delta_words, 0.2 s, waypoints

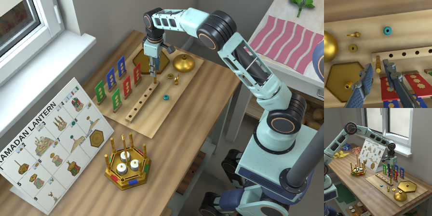R -22 1117 1019, -1 100 0, -36 0 -93, 29. Base. Camera 1242, 1 81 59, 100 -1 0

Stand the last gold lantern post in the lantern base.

R close 29 B500500500
